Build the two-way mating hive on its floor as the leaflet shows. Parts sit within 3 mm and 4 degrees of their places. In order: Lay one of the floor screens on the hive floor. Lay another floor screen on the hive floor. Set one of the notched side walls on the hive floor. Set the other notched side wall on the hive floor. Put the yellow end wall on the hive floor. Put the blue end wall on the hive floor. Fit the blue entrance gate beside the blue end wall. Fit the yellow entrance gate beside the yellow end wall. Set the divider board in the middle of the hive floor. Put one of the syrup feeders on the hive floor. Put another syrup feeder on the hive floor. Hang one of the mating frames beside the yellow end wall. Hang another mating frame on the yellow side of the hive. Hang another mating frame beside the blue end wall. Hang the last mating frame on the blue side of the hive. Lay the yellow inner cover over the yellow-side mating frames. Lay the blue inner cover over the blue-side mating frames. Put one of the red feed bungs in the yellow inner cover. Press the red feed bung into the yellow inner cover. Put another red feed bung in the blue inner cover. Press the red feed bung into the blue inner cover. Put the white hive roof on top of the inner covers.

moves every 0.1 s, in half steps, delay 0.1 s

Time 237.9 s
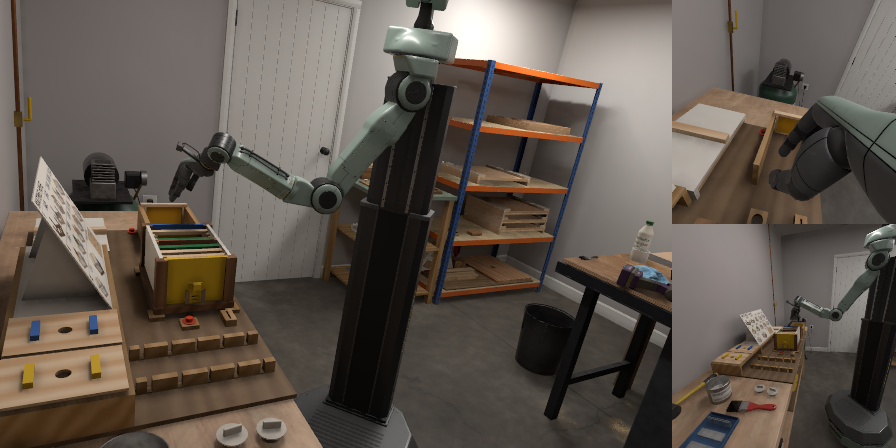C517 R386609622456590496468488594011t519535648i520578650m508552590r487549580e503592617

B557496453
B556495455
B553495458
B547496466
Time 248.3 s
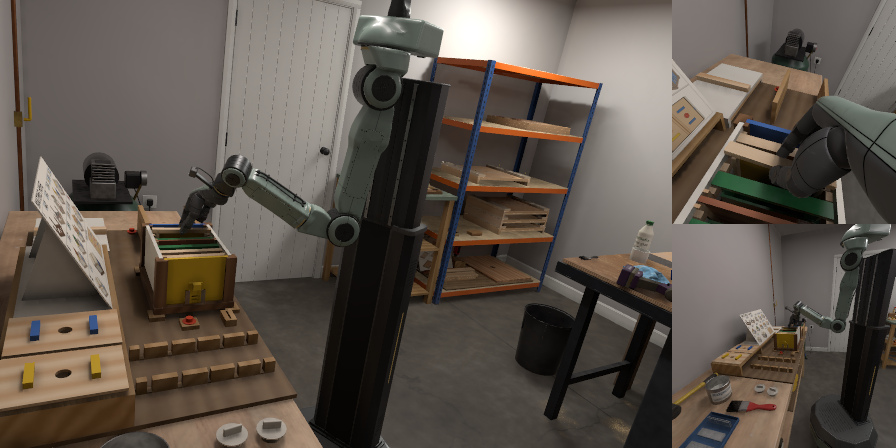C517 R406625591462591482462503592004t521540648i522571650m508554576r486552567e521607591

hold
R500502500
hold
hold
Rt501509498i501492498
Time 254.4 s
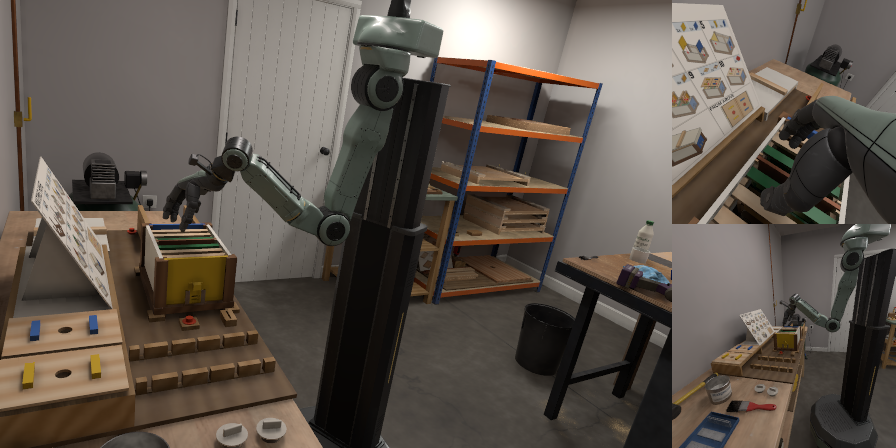C517 R407611565474594477437502577071t519512649i530603650m508601650r487548579e512606586

R497500397504466493500t500510500i500490500m500489500
R495502398507466494500t500509500i500490500m500489500
R494504396507466496500t500509500i500489500m500490500
R496506395505466496500t500509500i500489500m500495500
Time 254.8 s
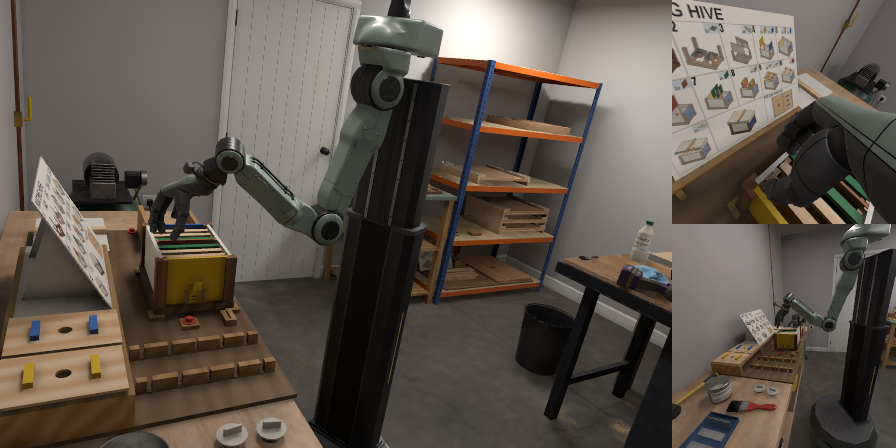C517 R407612542485596477419502559046t519524649i530591650m508587650r487548579e506604580

R497508397505466496500t500504500i500494500m500495500
R497510397505466496500t500503500i500495500
R495510398506466498500i500497499m500499499
R496512395508466498500t501507499i500494499m500497499r500500499
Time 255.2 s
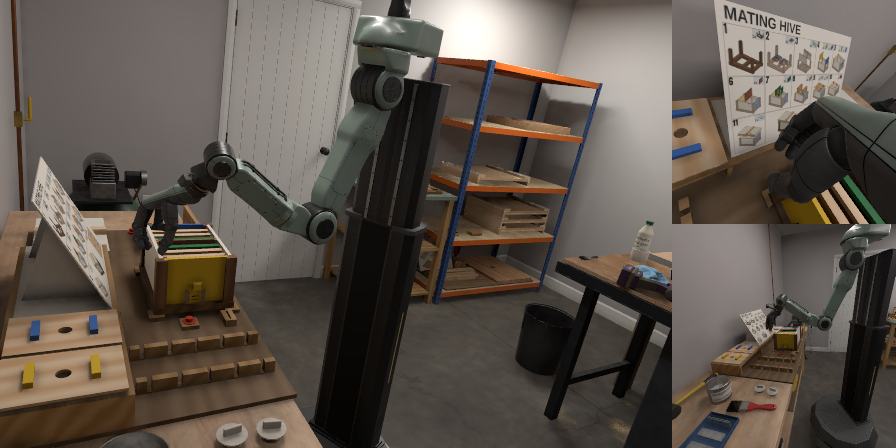C517 R407614519494598480407502536032t519530649i530581650m508581650r487548579e501601571

R496514395508468498500t500502500i500499500m501499500r500500501
R496516395506468498500t500505499i500497500m500497500r500500499
R497518397506466500500t499499500i500502500m500500501r500500501
R497518397506466500500
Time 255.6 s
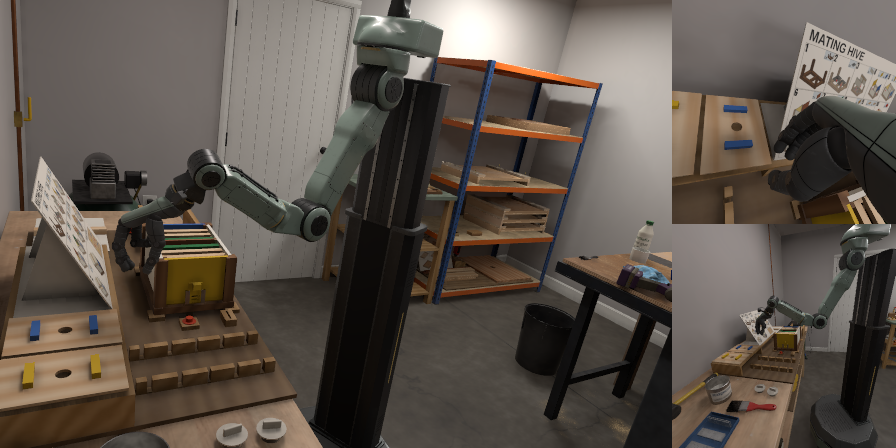C517 R407617496500599485401502512024t520535648i530578650m508579649r487548579e495596561

R499520399506466500500m500501500
R499522399507466502500
R499524399507466502500t500499500
R501526398505466503500
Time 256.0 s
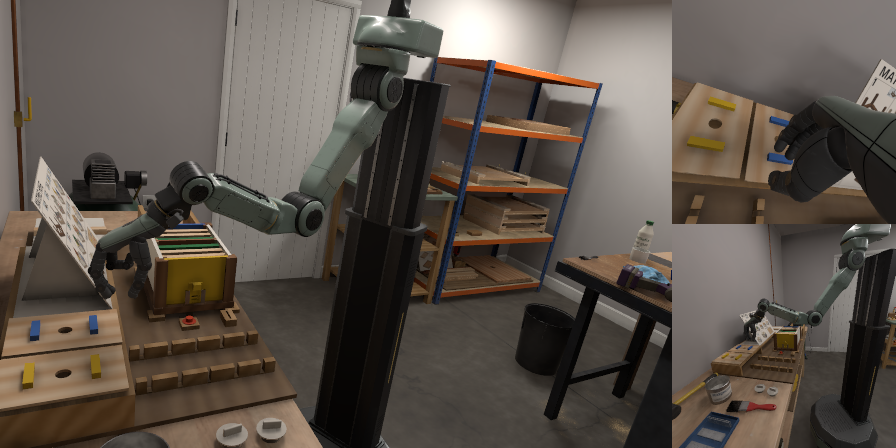C517 R407622474502600493401501485027t519533648i530580650m508579650r487548580e491590550

R502532402505466505500
R504536408505466505500
R506540424503472503500
R504540445503480503500
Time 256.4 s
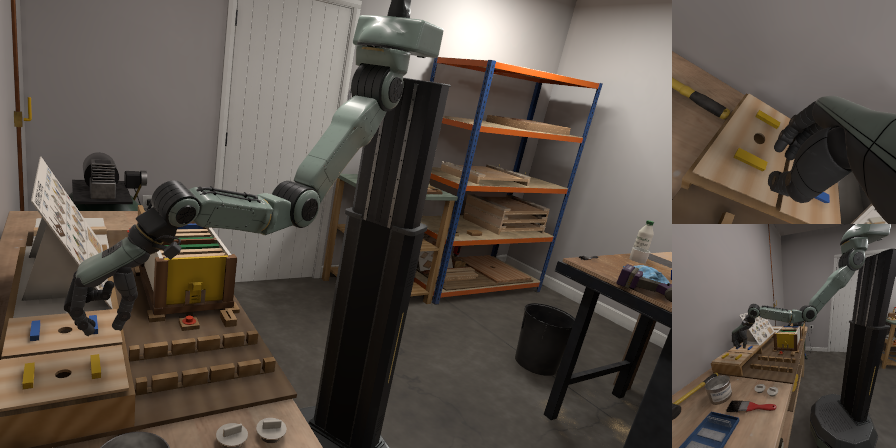C517 R409629453502600499408501461028t519533648i530580650m508580650r487548580e487580539

R502536470501488504500
R500530492
R499518502
hold
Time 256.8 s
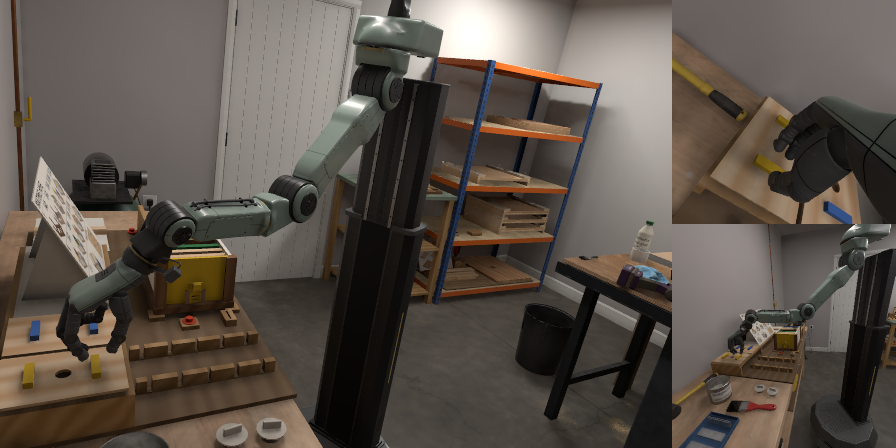C517 R409636447500600501411500454028t519533648i530580650m508580650r487548580e485576534

hold
hold
R496516499
R493530498
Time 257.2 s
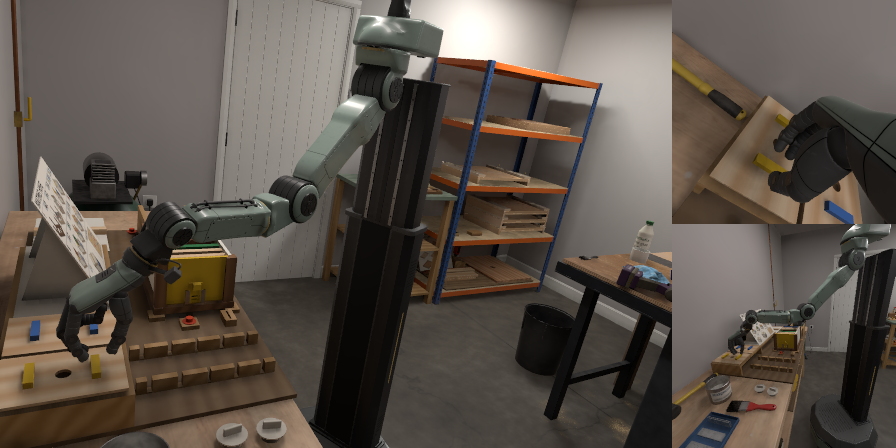C517 R409637447500600500411500454028t519533648i530580650m508580650r487548580e486576534

R496534499499500498500
R498530501
R500518500
hold
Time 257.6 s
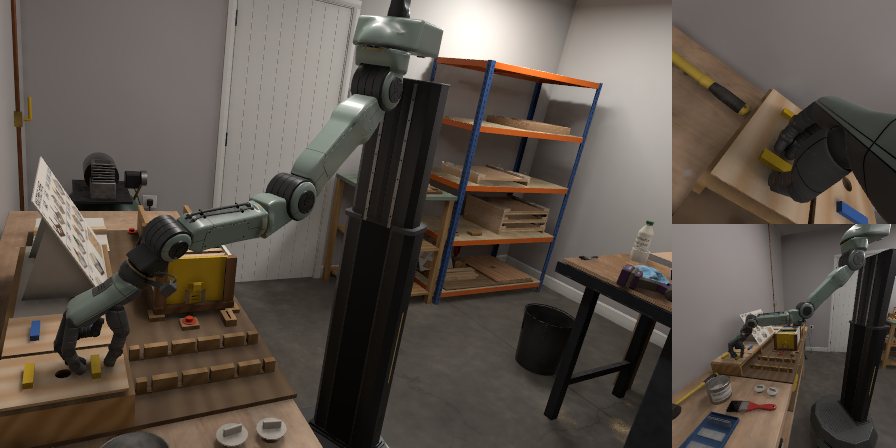C517 R408643447501600500411501454028t519532648i530580650m508579650r487548580e484575533

Rt500503500i500498500m500497500
Rt500504500i500496500m500496500
Rm500496500
Rt501505500i500496500m500496500
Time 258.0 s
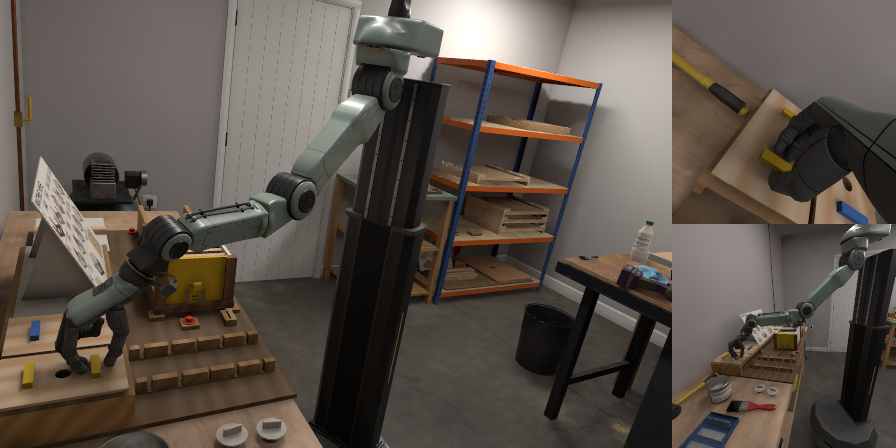C517 R408643447501600500411501454024t519533649i530577650m508576650r487548580e484574533

Ri500496500m500496500
Rt501505500i500496500m500495500
Rt500505500i500496500m500495500
Rt500505500i500496500m501500500
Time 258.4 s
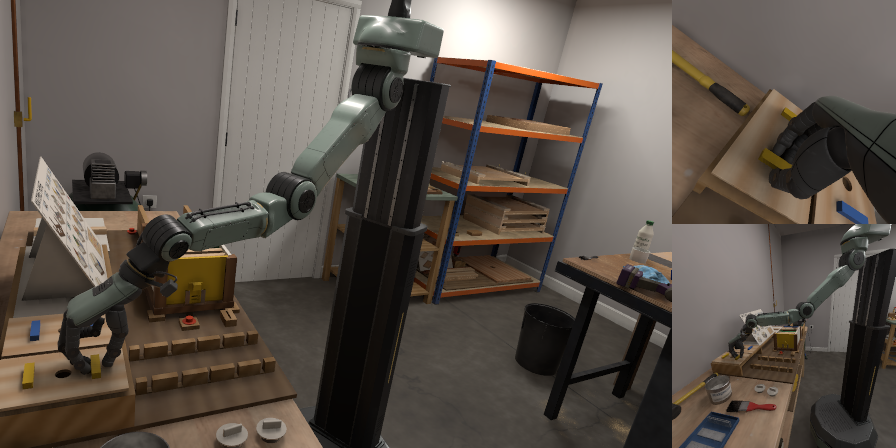C517 R408643447501600500411501454016t519537649i530572650m508572650r487548580e484574533

Rt500506500i500495500m500501500
Rt500506500i500501500
Rt501505498i500498499m500497499
Rt501512496i499494498m500493498r500501497
Rt502519493i498489496m499490496r500500496
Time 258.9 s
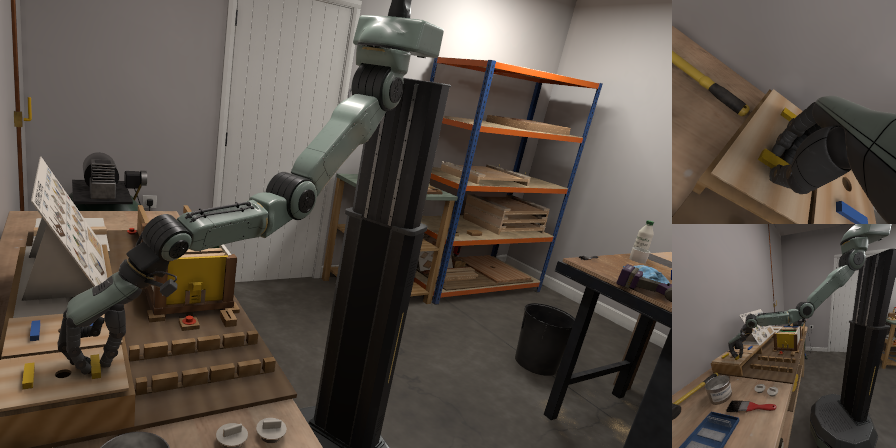C517 R408643447501600500411501454013t519540649i531571650m508572650r487548580e484574533

Rt502520493i498489496m499490496
Rt502521493r500500497
Rr500500497
Rt502520493r500500497
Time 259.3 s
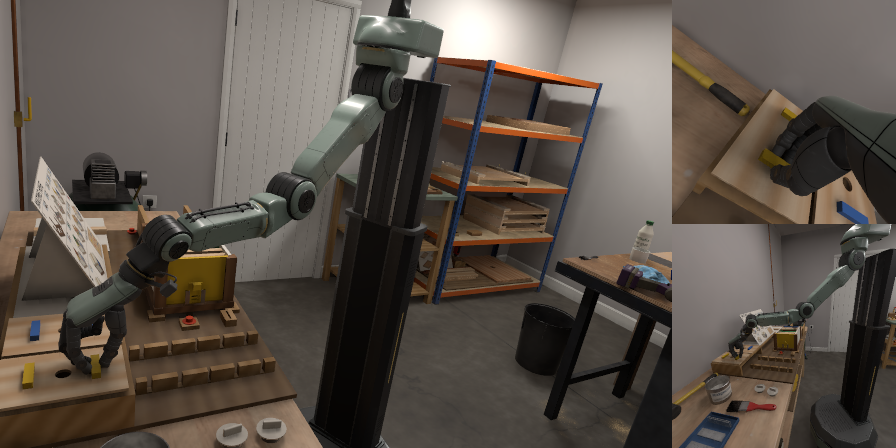C517 R408643447501600500411501454010t519541648i531570650m508570650r487548576e484574533

Rr500501497
Rr500501497
R501496502
R501478502r500501497
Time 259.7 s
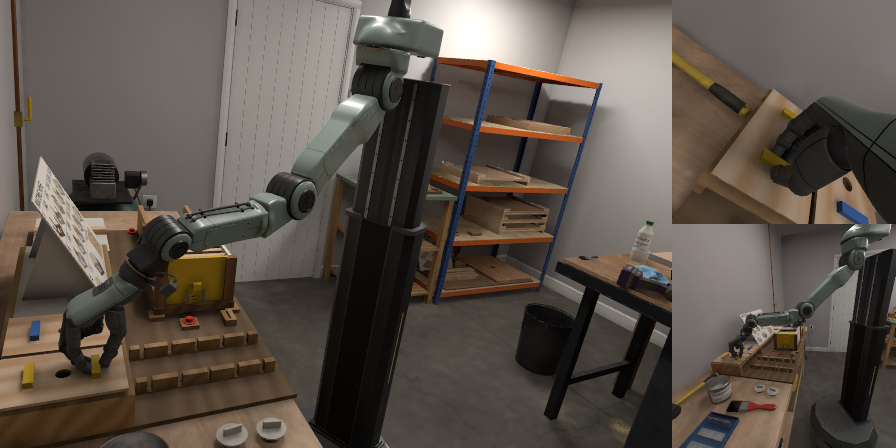C517 R408643447501600500411501454010t519541648i531570650m508570650r487549572e484574533

R502458508
R508446523
R515446539r500501498
R521452554
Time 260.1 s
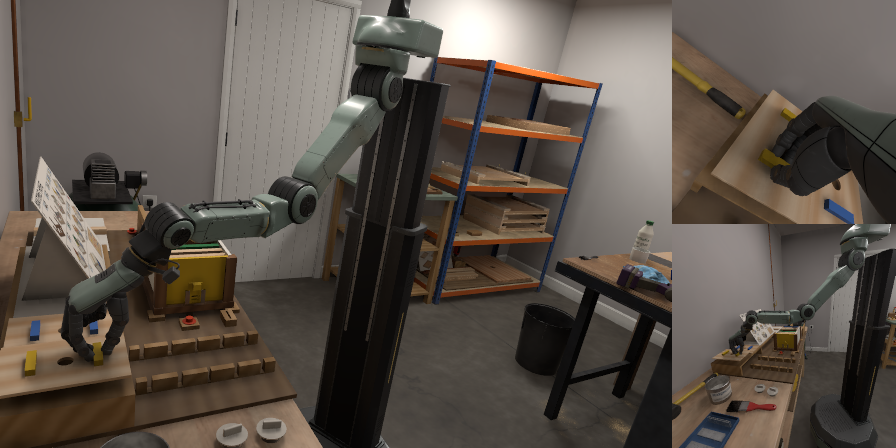C517 R409636450501600500411500454010t519541648i531570650m508570650r487550569e486578536

R524460564
R524464574
R525464584
R527468592
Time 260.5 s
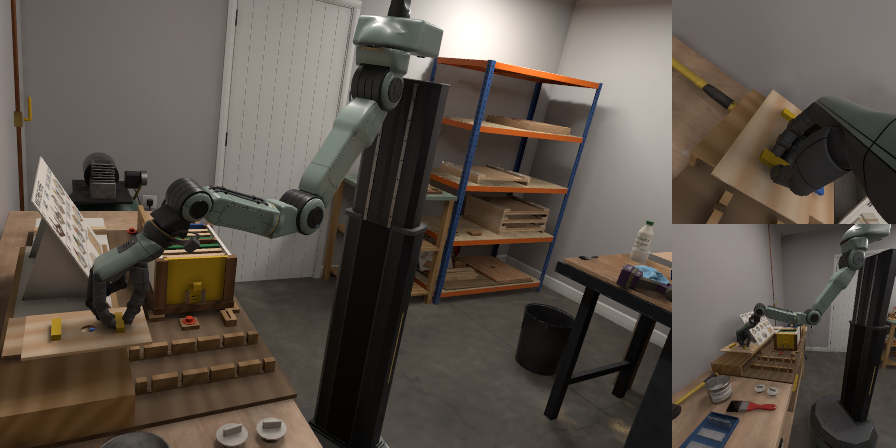C517 R414626463500600499411500454009t519541648i531570650m508570650r487551567e491588547

R528470596
R529472598
R527474598502500499500
R527478598
